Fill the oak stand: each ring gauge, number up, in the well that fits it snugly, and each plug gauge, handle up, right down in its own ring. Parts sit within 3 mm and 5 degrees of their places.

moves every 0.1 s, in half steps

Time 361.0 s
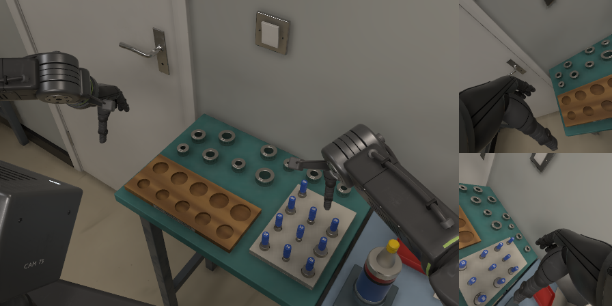C546 R546647372500600500527500596081t513490603i518589604m503590605r489590602l476588586e559593277 L440644412500600500473500404081t513510603i518411604m503410605r489410602l476412586e360594367

R499498498 L499498498
B502503496
B507512487
L496500500 B513525473
B520536460
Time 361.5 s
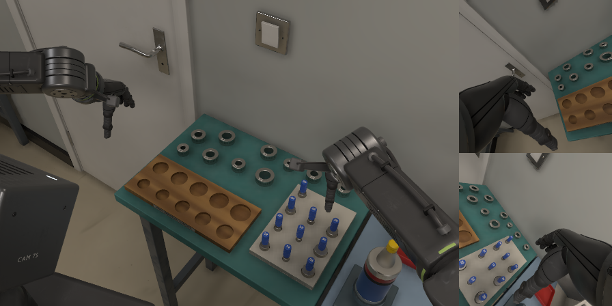C546 R546648371499600500532500595081t513490603i518589604m503590605r489590602l476588586e555593277 L442643416499600500468500405081t513510603i518411604m503410605r489410602l476412586e359594374

B526545450
B530552443
B533556438
R501500497 B533556437
B532553439
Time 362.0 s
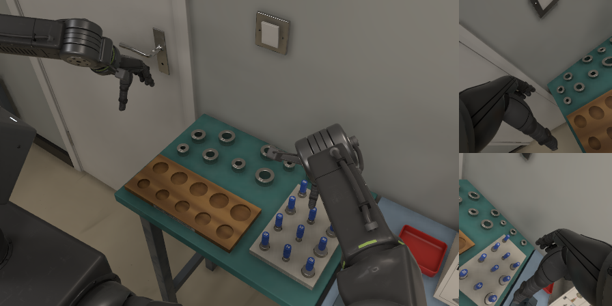C546 R541647372500600500551500586081t513490603i518589604m503590605r489590602l476588586e532593276 L449644437500600500449500414081t513510603i518411604m503410605r489410602l476412586e360594411

B528548446
B523541455
B517530466
B510518479
hold
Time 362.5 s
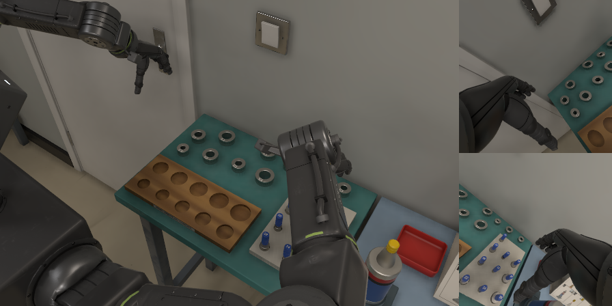C546 R539647372500600500562500579081t513490603i518589604m503590605r489590602l476588586e516594278 L456644449500600499438500421081t513510603i518411604m503410605r489410602l476412586e366594437

hold
hold
hold
hold
hold
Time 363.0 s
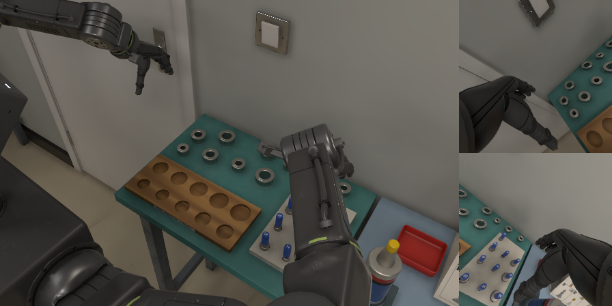C546 R540647371500600500562500579081t513490603i518589604m503590605r489590602l476588586e516593278 L456644448500600500438500421081t513510603i518411604m503410605r489410602l476412586e366594437

hold
hold
hold
hold
Ri501500500r500487501l500496502
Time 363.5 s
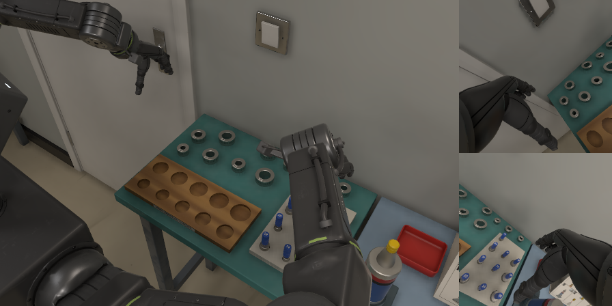C546 R540647371500600500562500579081t513490603i518589604m503590605r489590602l476588586e516594278 L456644448500600500438500421081t513510603i518411604m503410605r489410602l476412586e366594437

Ri502500500m501500500r500463494l502476506
Rm502500500r502447471l505451493
Rr502459456l506450469
Rr502483463l504472462
Rr501497483l501493474
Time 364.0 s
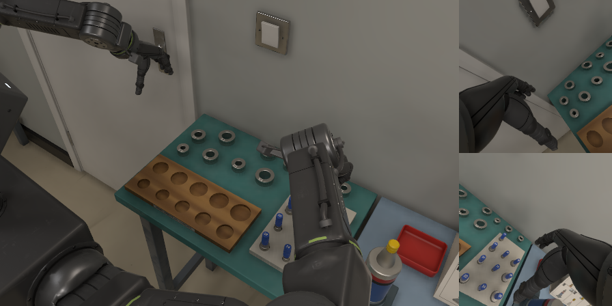C546 R540647371500600500562500579081t513490603i520589604m505590605r491534560l482532558e516594278 L456644448500600500438500421081t513510603i518411604m503410605r489410602l476412586e366594437

Rl500501488
Rr500500498l500500496 L497500500
Rr500500497l500500497 L482500507500496500500
L460500517500490500500
Rr500500498 L429498531500484500500
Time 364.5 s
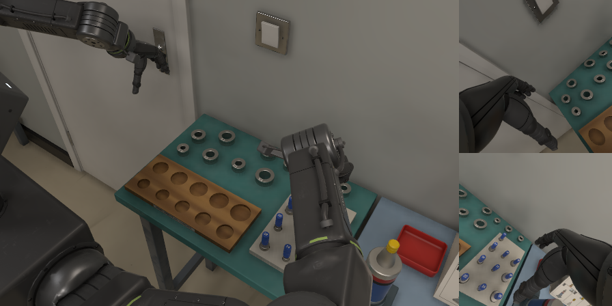C546 R540647371500600500562500579081t513489603i520589604m505590605r492533556l482532550e516594278 L453644449500600500441500419081t513510603i518411604m503410605r489410602l476412586e364595437

L405498541500478500500
L390498548500476500500e409530492
L385500550500474500500
L384500551500472500500
L384500551499472501500
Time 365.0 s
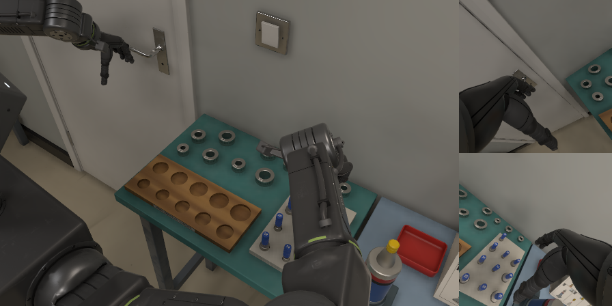C546 R540647371500600500562500579081t513489603i520589604m505590605r492534556l482532550e516593278 L431644460501600500456500410081t513510603i518411604m503410605r489410602l476412586e345602435

L385498552500472503500
L387498551500472503500e428540473
L398500545501476501500e438526469
L417500535501480501500e449512469
L445500521e470506479
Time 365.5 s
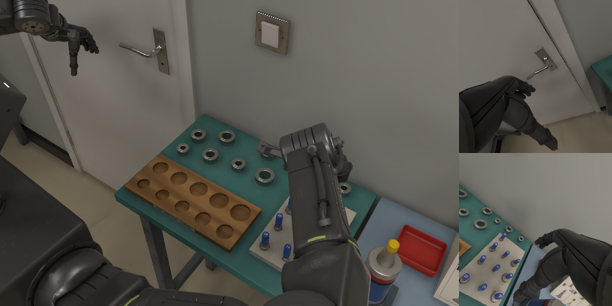C546 R540647371500600500562500579081t513489603i520589604m505590605r492534556l482532550e516593278 L410644469501600500472500404081t513510603i518411604m503410605r489410602l476412586e330611430

hold
L489498503
L497498500499498501500
hold
hold
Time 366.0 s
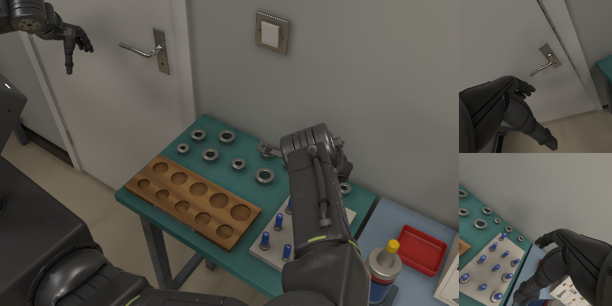C546 R540647371500600500562500579081t513489603i520589604m505590605r492534556l482532550e516594278 L407644470500600499474499403081t513510603i518411604m503410605r489410602l476412586e328611429

hold
hold
hold
L497496497
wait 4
R501500493
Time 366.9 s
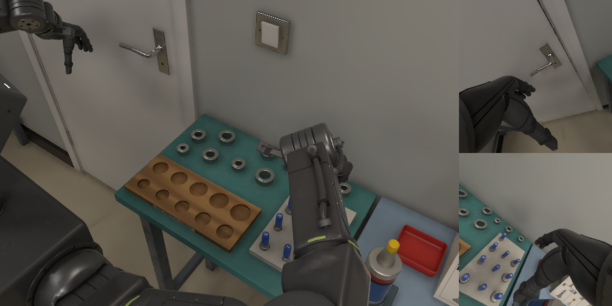C546 R540647371500600500562500579081t513489603i520589604m505590605r492534556l482532550e516594278 L407644470500600499474499403081t513510603i518411604m503410605r489410602l476412586e328611428

R508504480500502500500
R516510459
R523522438501502501500
R520538426501500504500
R507556431501494507500
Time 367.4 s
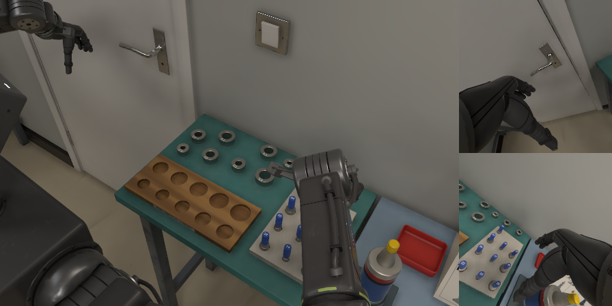C546 R543650363499600501563500578081t513489603i520589604m505590605r492534556l482532550e516603269 L407644470500600499474499403081t513510603i518411604m503410605r489410602l476412586e328611428

R487572451501484510500e516628448
R463582483501472510500e525648472
R439580518500460508500e538654504
R417570550500450503500e544646538
R404554571500444497500e544630564
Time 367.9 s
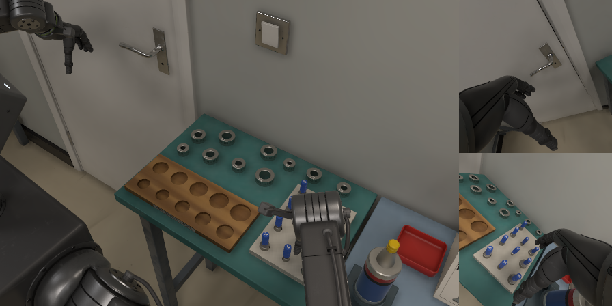C546 R534667361493600501542502591081t513489603i520589604m505590605r492534556l482532550e521631264 L407644470500600499474499403081t513510603i518411604m503410605r489410602l476412586e328611429

R400536578500442492500e541606581
R407518574500446489500e537572582
R425508558500456489500
R449502537501470493500
R473500518501484496500
